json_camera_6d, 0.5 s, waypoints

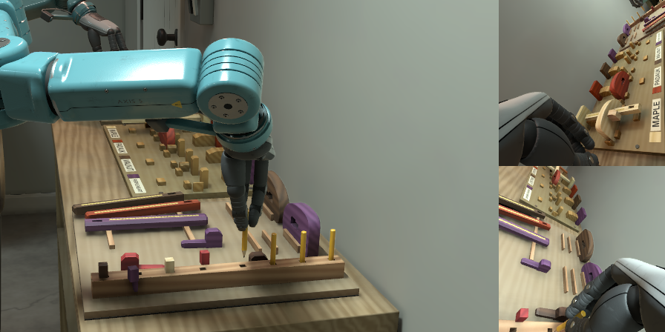R -6 64 915, -3 95 31, 32 -29 90, 0, tips 15 38 124, 24 50 125, 7 53 125. L -338 -246 1772, 19 97 16, -86 9 51, 5, tips 15 -37 124, 21 -56 125, 4 -57 125. Base. Camera 424, 4 -96 -28
{"right": {"position": [-0.006, 0.064, 0.915], "rotation": [-0.947, -0.126, 0.296, 0.320, -0.288, 0.902], "gripper": 0.000, "thumb": [0.015, 0.038, 0.124], "index": [0.024, 0.050, 0.125], "middle": [0.007, 0.053, 0.125]}, "left": {"position": [-0.338, -0.246, 1.772], "rotation": [-0.477, 0.231, -0.848, -0.858, 0.087, 0.507], "gripper": 0.005, "thumb": [0.015, -0.037, 0.124], "index": [0.021, -0.056, 0.125], "middle": [0.004, -0.057, 0.125]}, "base": [0.000, 0.000, 0.000]}

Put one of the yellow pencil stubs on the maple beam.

{"right": {"position": [-0.066, 0.009, 1.084], "rotation": [-0.991, -0.071, 0.110, 0.127, -0.308, 0.943], "gripper": 0.000, "thumb": [0.015, 0.039, 0.124], "index": [0.024, 0.050, 0.126], "middle": [0.007, 0.053, 0.125]}, "left": {"position": [-0.338, -0.246, 1.772], "rotation": [-0.477, 0.231, -0.848, -0.858, 0.087, 0.507], "gripper": 0.005, "thumb": [0.015, -0.036, 0.124], "index": [0.021, -0.056, 0.125], "middle": [0.004, -0.057, 0.125]}, "base": [0.000, 0.000, 0.000]}
